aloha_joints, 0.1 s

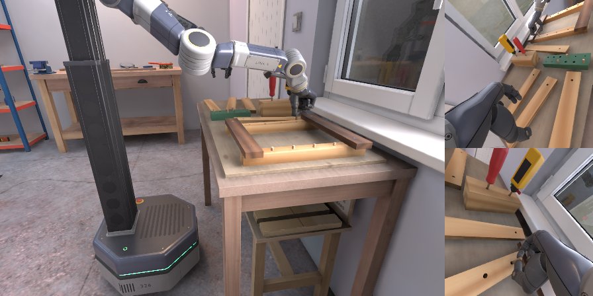R joints 31 57 -62 41 79 -50 -50, 664 -212 823, 4 4 -100, 74 67 6, 0, tips 17 35 106, 19 53 108, 6 45 63, -10 42 56, -22 41 51. L joints 78 98 -117 107 100 -26 -14, 439 284 938, 0 0 -100, -82 57 0, 60, tips 15 -9 125, 23 -84 126, 6 -84 125, -10 -40 66, -22 -39 59. Torso joints 613. Base. Camera 252 -1034 1065, 13 91 -39, 99 -15 -2
[1.353, 1.716, -2.034, 1.876, 1.746, -0.451, -0.253, 0.63, 0.015, -0.009, 0.125, 0.023, -0.084, 0.126, 0.006, -0.084, 0.125, -0.010, -0.040, 0.066, -0.022, -0.039, 0.059, 0.533, 0.989, -1.087, 0.711, 1.375, -0.879, -0.872, 0.00, 0.017, 0.035, 0.106, 0.019, 0.053, 0.108, 0.006, 0.045, 0.063, -0.010, 0.042, 0.056, -0.022, 0.041, 0.051, 0.613, 0.000, 0.000, 0.000]

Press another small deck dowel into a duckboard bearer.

[1.353, 1.717, -2.034, 1.876, 1.745, -0.451, -0.252, 0.63, 0.015, -0.009, 0.125, 0.023, -0.085, 0.126, 0.006, -0.085, 0.125, -0.010, -0.040, 0.066, -0.022, -0.039, 0.059, 0.524, 0.983, -1.080, 0.692, 1.380, -0.870, -0.889, 0.00, 0.018, 0.041, 0.103, 0.020, 0.045, 0.103, 0.006, 0.045, 0.063, -0.011, 0.042, 0.057, -0.021, 0.041, 0.051, 0.613, 0.000, 0.000, 0.000]
